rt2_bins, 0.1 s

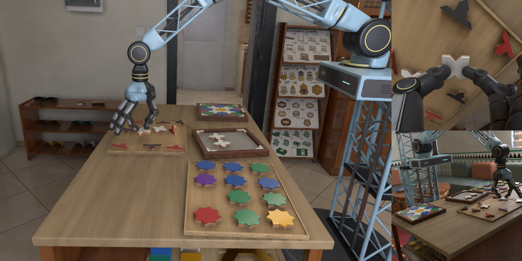R 897 67 73, 0 0 -100, 81 58 0, 18, tips 0 -22 175, 30 107 170, 0 19 178, -30 107 170. Base. Camera 680 1173 466, 0 -94 -34, -100 -2 4

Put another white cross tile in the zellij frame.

0 111 129 129 128 128 133 250 128 129 127 128 128 128 128 127 127 128 127 129 128 128 128
